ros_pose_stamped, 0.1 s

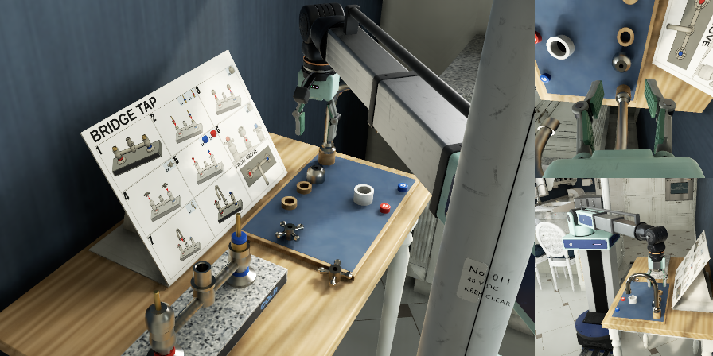R 617 599 133, -1 0 -100, -15 99 0, 56. Camera -357 144 724, 72 42 -55, 51 -86 0
pose: {position: {x: 0.6167, y: 0.5989, z: 0.1335}, orientation: {x: 0.073, y: -0.997, z: 0.001, w: 0.004}}
gripper: {position: 0.0557}

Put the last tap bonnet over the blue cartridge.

pose: {position: {x: 0.6203, y: 0.5987, z: 0.0865}, orientation: {x: 0.094, y: -0.996, z: -0.001, w: -0.001}}
